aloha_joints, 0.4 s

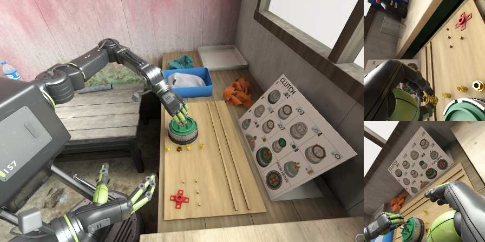R joints 34 23 -24 123 65 -62 87, 430 28 1077, -19 97 -11, 96 16 -24, 96, tips 15 -12 123, 21 106 124, 4 106 125, -13 107 122, -28 104 102. L joints 77 93 -81 122 79 -37 -21, 447 367 951, 38 20 -90, -67 73 -13, 8, tips 15 -35 124, 24 -59 125, 6 -57 125, -10 -42 58, -21 -42 52. Torso joints 382. Base. Camera 648 -151 1477, -26 68 -69, 95 32 -4
[1.337, 1.618, -1.410, 2.121, 1.379, -0.643, -0.360, 0.09, 0.015, -0.035, 0.124, 0.024, -0.059, 0.125, 0.006, -0.057, 0.125, -0.010, -0.042, 0.058, -0.021, -0.042, 0.052, 0.593, 0.402, -0.423, 2.147, 1.137, -1.077, 1.518, 1.00, 0.015, -0.012, 0.123, 0.021, 0.106, 0.124, 0.004, 0.106, 0.125, -0.013, 0.107, 0.122, -0.028, 0.104, 0.102, 0.382, 0.000, 0.000, 0.000]

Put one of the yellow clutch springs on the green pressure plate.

[1.301, 1.742, -1.440, 2.119, 1.534, -0.568, -0.564, 0.00, 0.016, -0.040, 0.122, 0.023, -0.054, 0.124, 0.006, -0.056, 0.125, -0.010, -0.042, 0.058, -0.021, -0.042, 0.052, 0.594, 0.402, -0.423, 2.146, 1.137, -1.077, 1.517, 1.00, 0.015, -0.012, 0.123, 0.021, 0.106, 0.124, 0.004, 0.106, 0.125, -0.013, 0.107, 0.122, -0.028, 0.104, 0.102, 0.382, 0.000, 0.000, 0.000]
